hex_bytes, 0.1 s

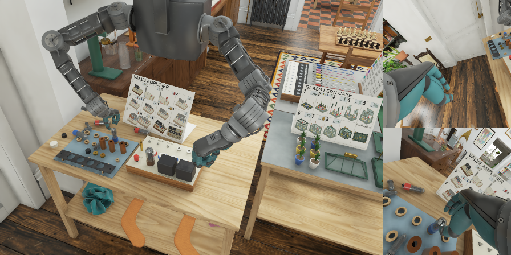R -402 984 1203, 0 100 0, 35 0 94, 39, tips 15 21 124, 24 75 125, 6 75 125, -10 40 66. L 55 647 611, -5 100 0, 98 5 18, 4, tips 15 -33 124, 16 -61 125, 7 -43 74, -10 -40 66. Base. Camera 1936, 2 63 77, 100 -3 0

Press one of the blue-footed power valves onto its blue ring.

7F180A8268008008008C0800800800800800800800800800800800800800800800800800800F2B800800800800800800800800800800800800800800800
